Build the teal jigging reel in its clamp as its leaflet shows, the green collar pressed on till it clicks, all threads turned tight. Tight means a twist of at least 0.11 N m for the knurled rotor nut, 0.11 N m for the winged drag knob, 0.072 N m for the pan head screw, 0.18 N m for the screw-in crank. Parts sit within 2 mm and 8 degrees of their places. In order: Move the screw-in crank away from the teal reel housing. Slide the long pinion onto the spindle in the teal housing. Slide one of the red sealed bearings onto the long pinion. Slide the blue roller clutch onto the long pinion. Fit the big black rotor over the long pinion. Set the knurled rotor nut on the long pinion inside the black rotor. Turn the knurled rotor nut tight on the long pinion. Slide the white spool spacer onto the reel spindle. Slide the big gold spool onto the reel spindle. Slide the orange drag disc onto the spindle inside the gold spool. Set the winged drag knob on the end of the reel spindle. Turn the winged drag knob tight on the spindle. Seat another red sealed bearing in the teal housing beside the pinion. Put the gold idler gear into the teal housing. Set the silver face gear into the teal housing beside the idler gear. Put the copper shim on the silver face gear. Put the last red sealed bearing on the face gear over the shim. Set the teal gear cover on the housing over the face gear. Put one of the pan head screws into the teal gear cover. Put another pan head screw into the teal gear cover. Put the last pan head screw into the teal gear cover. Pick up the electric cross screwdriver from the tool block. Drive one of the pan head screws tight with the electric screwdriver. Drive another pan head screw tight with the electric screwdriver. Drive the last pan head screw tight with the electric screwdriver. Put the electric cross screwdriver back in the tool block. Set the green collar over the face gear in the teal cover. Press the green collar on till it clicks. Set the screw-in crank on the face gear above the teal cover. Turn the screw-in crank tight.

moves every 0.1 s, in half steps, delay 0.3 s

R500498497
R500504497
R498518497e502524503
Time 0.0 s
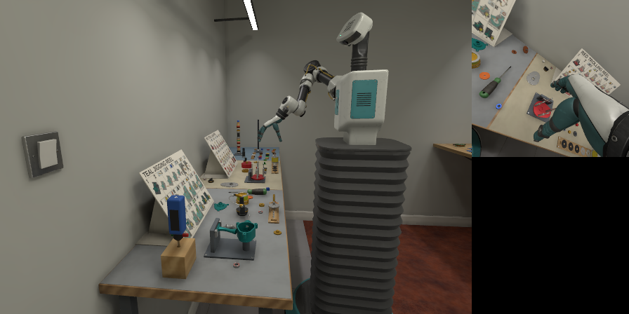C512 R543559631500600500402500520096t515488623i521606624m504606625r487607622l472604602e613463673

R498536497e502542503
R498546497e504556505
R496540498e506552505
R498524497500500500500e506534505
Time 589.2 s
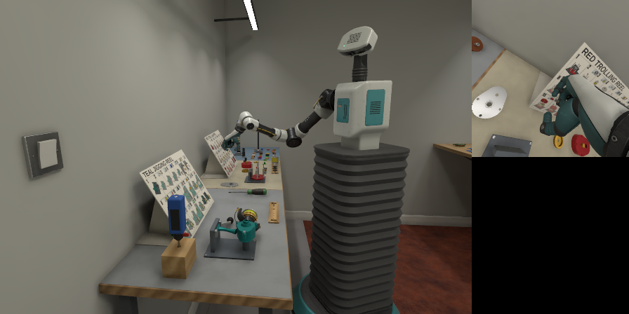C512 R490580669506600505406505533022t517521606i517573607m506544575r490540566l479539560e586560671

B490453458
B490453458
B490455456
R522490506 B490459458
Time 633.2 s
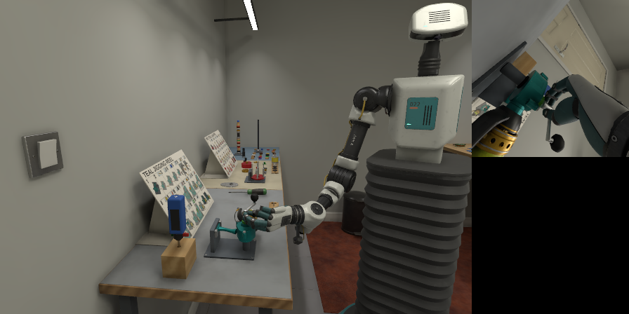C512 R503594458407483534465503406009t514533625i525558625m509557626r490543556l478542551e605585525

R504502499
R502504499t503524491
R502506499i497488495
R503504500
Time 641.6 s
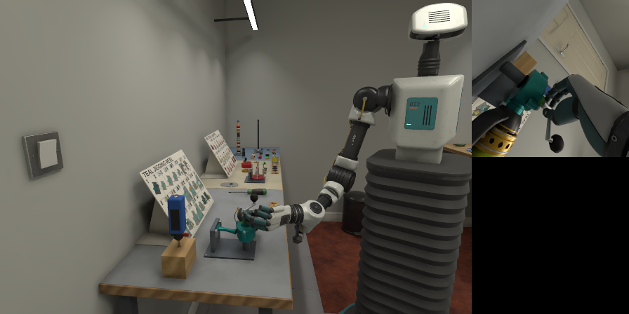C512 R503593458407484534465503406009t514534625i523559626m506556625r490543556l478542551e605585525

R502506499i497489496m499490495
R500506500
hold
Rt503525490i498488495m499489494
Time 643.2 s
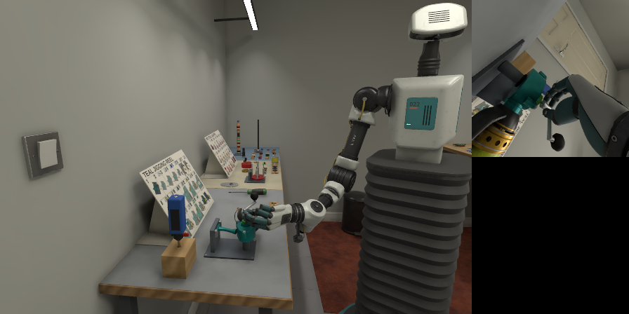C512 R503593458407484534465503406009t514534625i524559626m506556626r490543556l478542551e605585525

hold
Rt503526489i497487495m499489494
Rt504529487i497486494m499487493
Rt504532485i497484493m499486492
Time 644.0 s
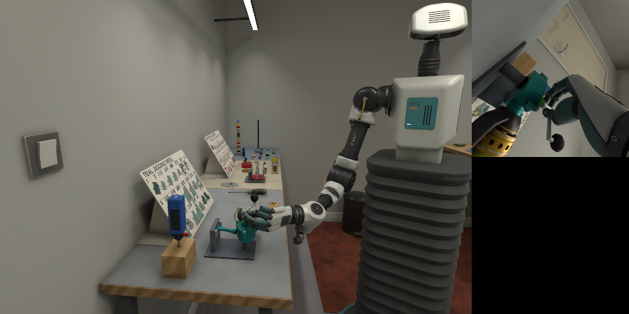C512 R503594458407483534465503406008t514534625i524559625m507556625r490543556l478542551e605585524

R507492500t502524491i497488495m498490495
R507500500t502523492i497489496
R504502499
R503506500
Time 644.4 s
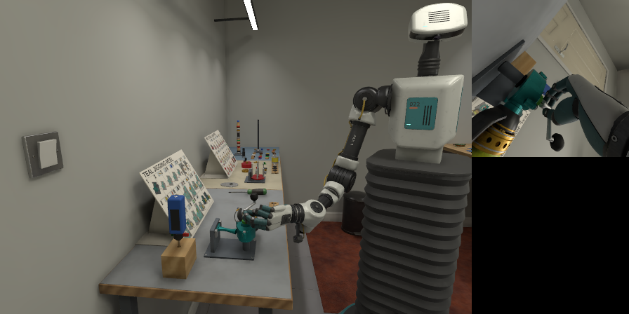C512 R503593458407484534465503406008t515534625i525558625m508556625r490543556l478542551e605585525

R502506499
hold
Rt503526490i497486495m498489495
Rt504529488i497485494m498487494
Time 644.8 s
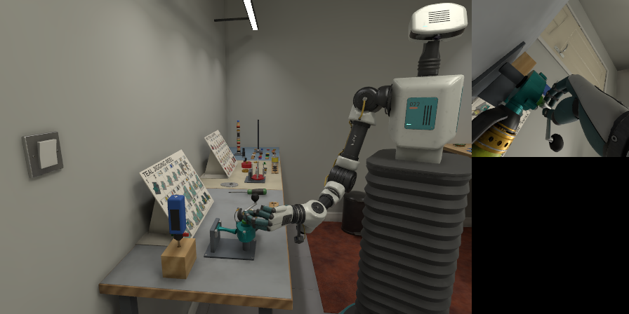C512 R504594458407483534465503406009t515534625i524559625m507556625r490543556l478542551e605585525

Rt505532486i497484493m499486493
R503500500
R503496500
R503490500
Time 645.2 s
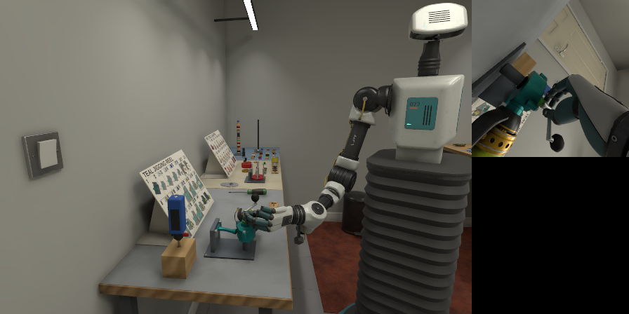C512 R504594458407483534465503406008t514534625i523559625m505556625r490543556l478542551e605585525

R498488501
R494488502t503528488i498486494m498489494
R494496502t502523491i498488495m498491496
R498502501
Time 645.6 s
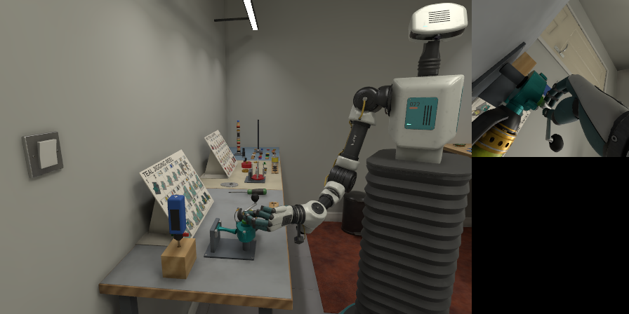C512 R504594458407484534465503406008t515534625i523559625m507556625r490543556l478542551e605585525

R502506499
R502506499m500491496
hold
R503502500
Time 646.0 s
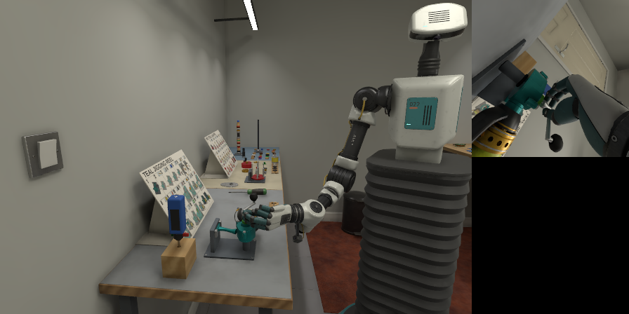C512 R503594458407484534465503406009t515534625i524559625m506556625r490543556l478542551e605585525

Rt504526490i498486495m499489495
Rt504529488i498485494m499488494
Rt504531486i497483493m500487493
Rm500487493
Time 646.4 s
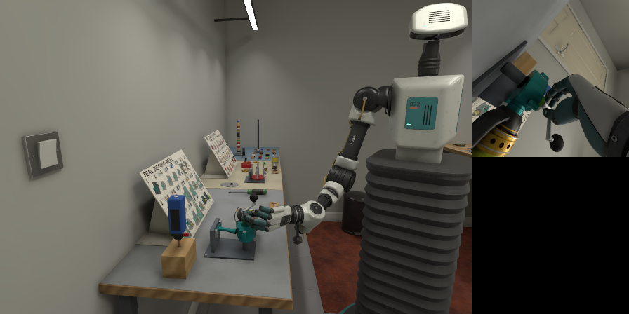C512 R503594458407483534465503406009t514534625i524559625m506556625r490543556l478542551e604585525

R503500500i496484493
R503492500
R504488502
R508488501t504525490i498486494m500490495
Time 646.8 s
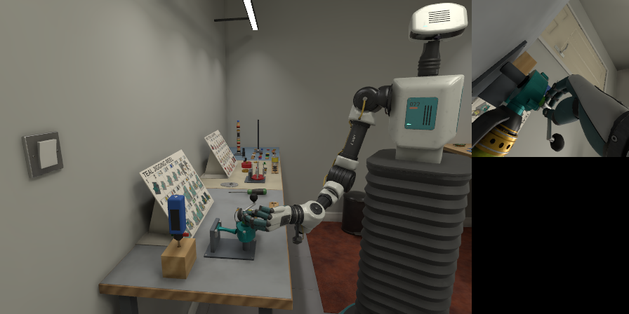C512 R503594458407483534465503406008t514534625i525559625m506556625r490543556l478542551e604585525

R513494500t503522492i498487495m500491496
R510500500
R506504501
R503506500
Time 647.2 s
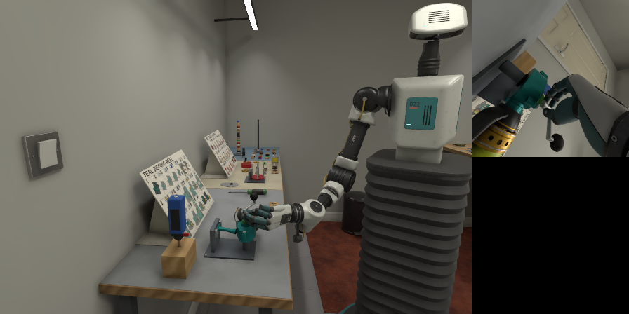C512 R503593459407484534465503406008t515534625i525559625m506556625r490543556l478542551e606585526

R500506500
hold
Rt504526490i497486495m499490495
Rt504529488i497485494m499488494
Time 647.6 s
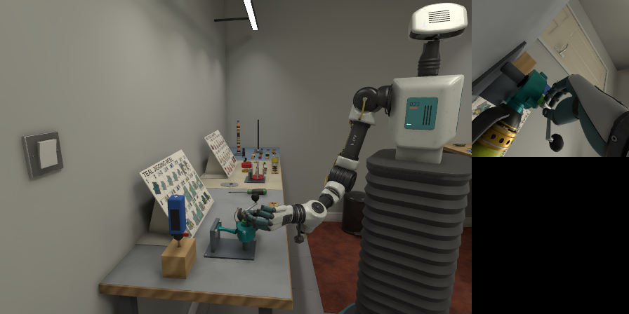C512 R504594459407483534465503406009t514534625i524559625m506556625r490543556l478542551e606585525

Rt505532486i497484493m500487493
R503500500
R503496500t505531486i496484493
R503490500
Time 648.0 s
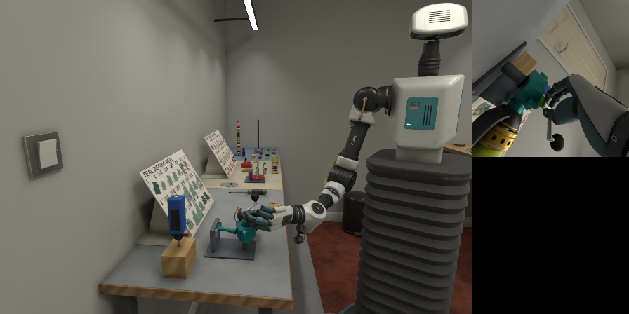C512 R504594459407483534465503406008t514534625i524559625m505556625r490543556l478542551e605585525

R496488498
R489490496t503526490i497486495m498489495
R491496495t503522491i498488495m498491495
R496502495
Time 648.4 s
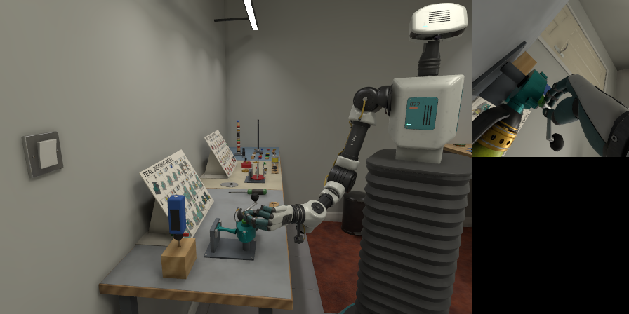C512 R504593459407484534465503406008t515534625i524559625m508556625r490543556l478542551e605585526

R502506499i498487495m498491496
R503508500
hold
Rt504524491
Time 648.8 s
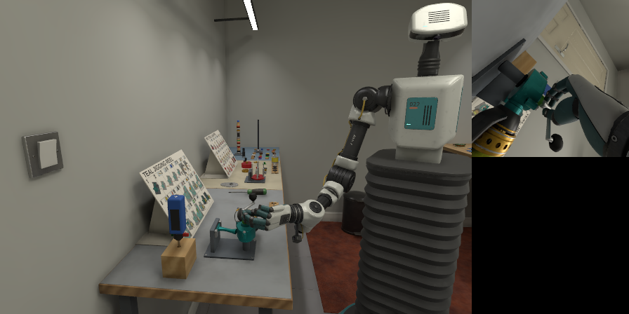C512 R502594458407484534465503406009t515534625i524559625m507556625r490543556l478542551e604585524

Rt504527489i497486494m500490495
Rt505530487i497484493m500488494
Rt505531487i497483493m500487494
hold
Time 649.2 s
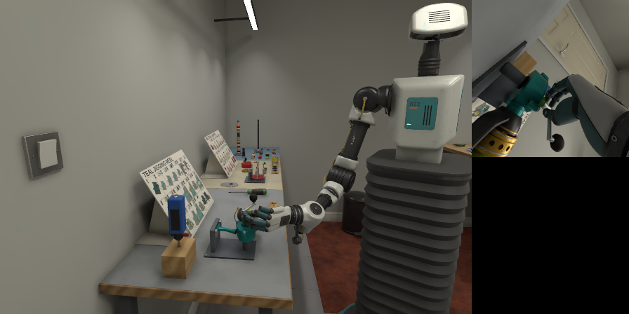C512 R502594458407483534465503406009t514534624i524559625m505556625r490543556l478542551e604585524

R503496500
R503492500
hold
R502494499t503525490i498486495m499490495
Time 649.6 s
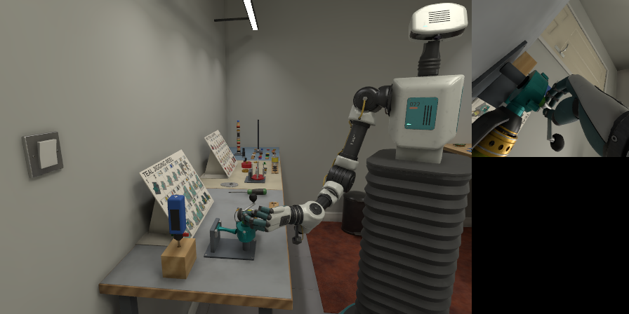C512 R502594458407483534465503406008t514534625i524559625m506556625r490543556l478542551e604585524

Rt503522492i498488495m499491496
hold
hold
hold
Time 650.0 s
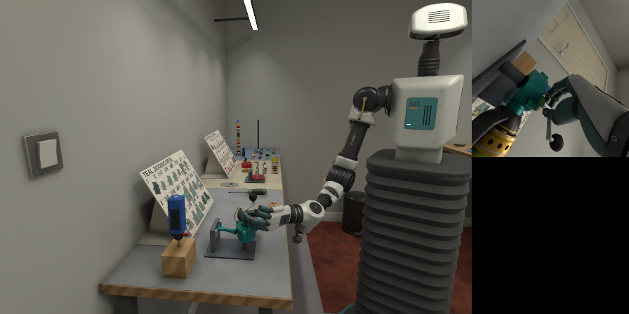C512 R502594458407484534465503406008t515534625i525559625m507556625r490543556l478542551e604585525

R504496499500502503500
R507496500499502506500
R509496498500502507500
R506498498501502504500
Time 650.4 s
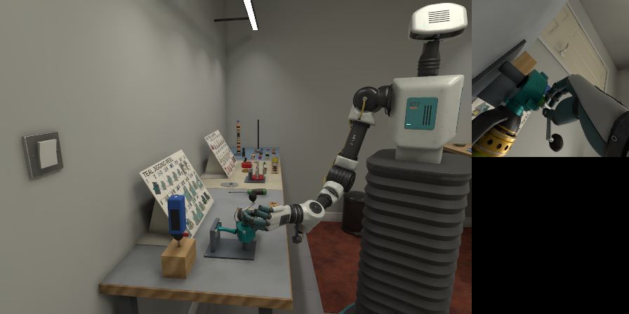C512 R502594458407484534465503406009t515534625i524559625m506556626r490543556l478542551e604585524

hold
hold
R501496502
R500496503
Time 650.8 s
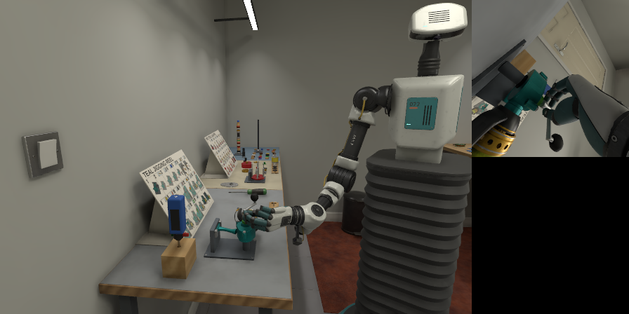C512 R503594458408480535464502407009t515534625i524559625m506556626r490543556l478542551e604585524

hold
R501496502
hold
hold
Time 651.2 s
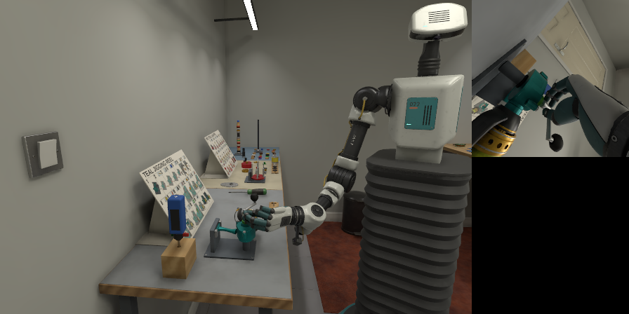C512 R503593458408480535464502407009t515534625i524559625m506556626r490543556l478542551e604585524

hold
R503500500
R503504500
hold
R502500499
Rt503524491i497487495m499491495
Rt504527489i497486494m499489494
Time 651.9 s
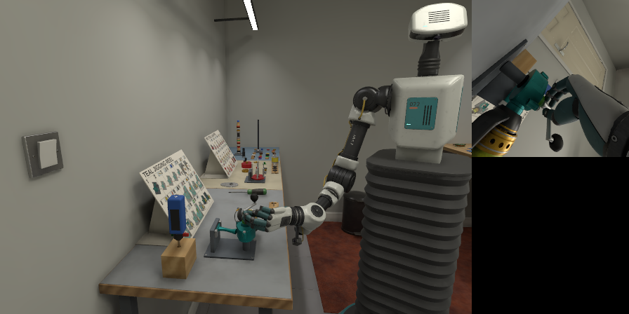C512 R503594458409480535464502407009t515534625i524559625m506556626r490543556l478542551e604585524

Rt504530487i497484494m499488494
Rt505532486i497484493
R502496499
R502494499t505531486
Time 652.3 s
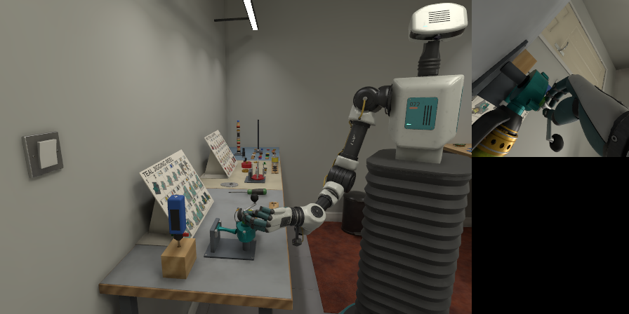C512 R503594458409480535464502407008t514534625i524559625m506555625r490543556l478542551e604585524

R503492500t505530487
R504494499t503522492i498488495m500492496
hold
hold
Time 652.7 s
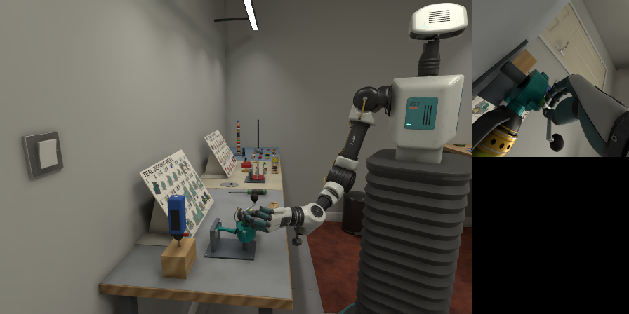C512 R503594458408480535464502407008t514534625i524559625m505555625r490543556l478542551e604585524

R503498500
R503500500
hold
R502498499
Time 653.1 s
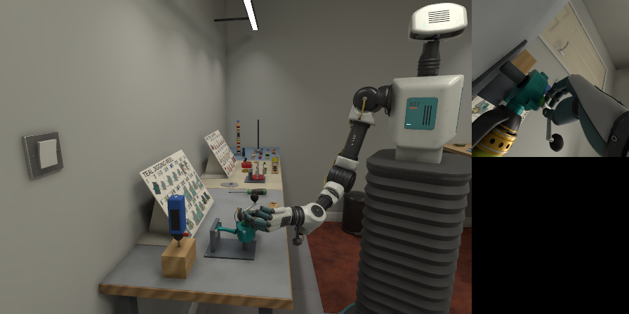C512 R503594458408480535464502407008t514534625i524559625m506556625r490543556l478542551e604585524

R502498499
hold
hold
R502500499500504503500
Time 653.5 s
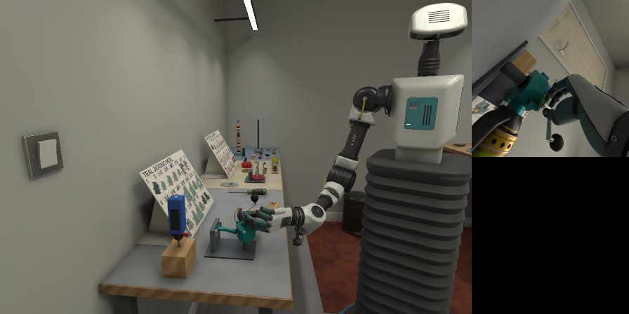C512 R503594458409480535464502407008t514534625i524559625m506556625r490543556l478542551e604585524

R502502499500506503500
hold
hold
hold
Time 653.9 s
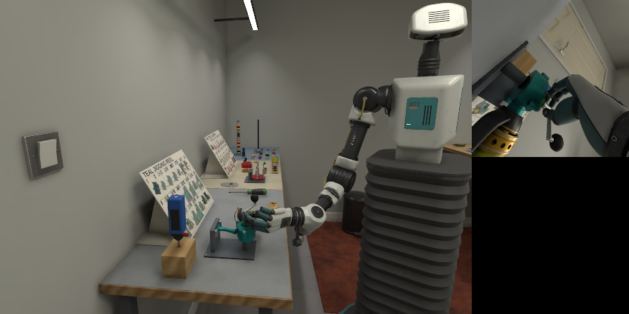C512 R503595458409480537462502407008t514534625i524559625m506556625r490543556l478542551e604585523

R503500498500504500500
R503502498500508503500
hold
Rt503527490i497487495
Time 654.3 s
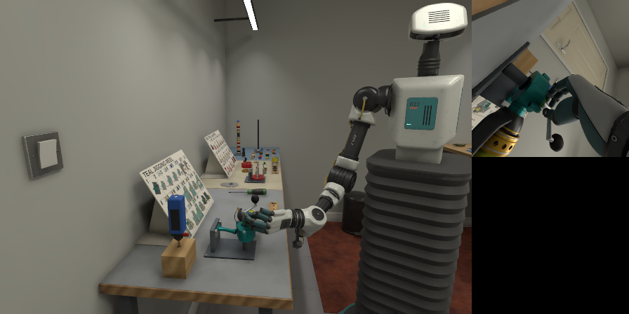C512 R503595458410479538461502408008t514534625i524559625m506556625r490543556l478542551e604585522

Rt503530488i497485495m500491496
Rt504533486i497484494m500489495
hold
R499498498500504500500t503532486i496484493
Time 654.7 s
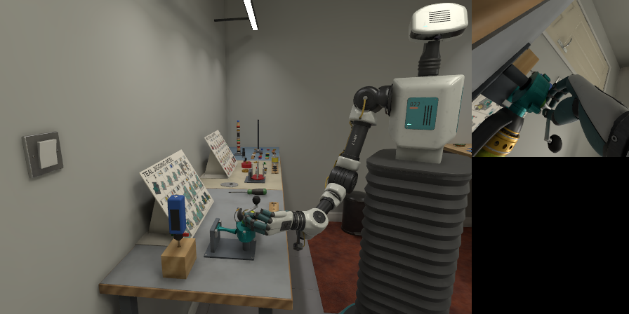C512 R504596458411478541458501409008t515533625i524559625m506555625r490543556l478542551e604584520

R499498498500508500500
R499498496500516500500
R498498494502526499500
R497498492500532497500
